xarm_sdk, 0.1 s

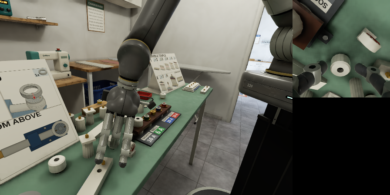R 598 -109 40, 21 -4 -98, 18 98 0, 51, tips 0 -38 176, 30 125 157, 0 36 178, -30 125 157. Base. Camera 637 325 340, -29 -89 -34, -96 28 7
arm.set_servo_cartesian([597.9, -109.4, 39.5, -180.0, 12.1, 169.5])
arm.set_gripper_position(286)
arm.move_thumb(0.0, -38.5, 176.1)
arm.move_index(30.3, 125.0, 156.5)
arm.move_middle(0.0, 36.1, 177.9)
arm.move_ring(-30.3, 124.9, 156.8)
base.move(0.0, 0.0, 0.0)

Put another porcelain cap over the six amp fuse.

arm.set_servo_cartesian([597.3, -109.8, 39.1, -180.0, 12.1, 169.5])
arm.set_gripper_position(273)
arm.move_thumb(0.0, -34.6, 176.1)
arm.move_index(30.3, 124.9, 156.6)
arm.move_middle(0.0, 32.2, 178.4)
arm.move_ring(-30.3, 125.4, 155.9)
base.move(0.2, 0.0, 0.0)
